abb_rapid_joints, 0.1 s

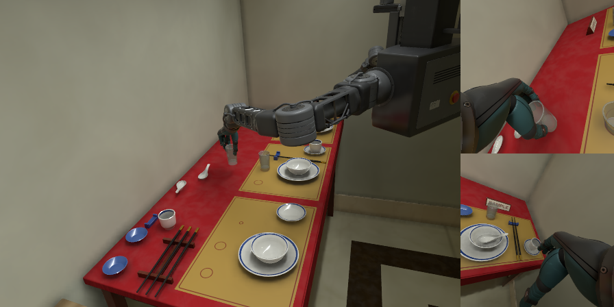R joints 36 52 -29 133 43 -97 50, 471 -223 937, 0 0 -100, 100 0 0, 96, tips 15 -12 123, 21 106 124, 4 106 125, -13 107 122. L joints 89 108 -99 114 81 -45 10, 423 545 873, 0 -1 -100, -100 -2 0, 39, tips 15 -18 124, 24 -72 125, 6 -72 125, -10 -42 56. Torso joints 253. Base. Camera -645 1065 1435, 81 -39 -44, -48 -87 -11
T_ROB_R: MoveAbsJ [35.5,51.5,-29.4,133.2,42.6,-97.5,49.9], vmax, fine, tool0;
T_ROB_R: g_MoveTo 96.0;
T_ROB_R: Set_thumb [15.0,-12.0,123.1];
T_ROB_R: Set_index [21.1,105.6,124.2];
T_ROB_R: Set_middle [4.0,106.3,125.3];
T_ROB_R: Set_ring [-12.5,106.7,121.6];
T_ROB_L: MoveAbsJ [89.1,107.9,-98.5,113.8,80.6,-44.8,10.3], vmax, fine, tool0;
T_ROB_L: g_MoveTo 38.9;
T_ROB_L: Set_thumb [15.2,-18.4,124.3];
T_ROB_L: Set_index [23.6,-72.2,125.4];
T_ROB_L: Set_middle [6.2,-72.3,124.9];
T_ROB_L: Set_ring [-10.2,-42.2,55.9];
Set_torso [253.1];
Set_base [0.0,0.0,0.0];

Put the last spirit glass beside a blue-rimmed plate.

T_ROB_R: MoveAbsJ [35.5,51.5,-29.5,133.3,42.4,-97.5,50.1], vmax, fine, tool0;
T_ROB_R: Set_thumb [14.9,-12.0,123.1];
T_ROB_L: MoveAbsJ [89.2,108.0,-98.5,113.7,80.9,-44.8,9.9], vmax, fine, tool0;
T_ROB_L: g_MoveTo 23.9;
T_ROB_L: Set_thumb [16.0,-29.6,122.3];
T_ROB_L: Set_index [22.9,-65.7,124.3];
T_ROB_L: Set_middle [6.1,-65.9,123.2];
T_ROB_L: Set_ring [-10.2,-42.2,55.8];
Set_base [-27.2,33.6,5.9];
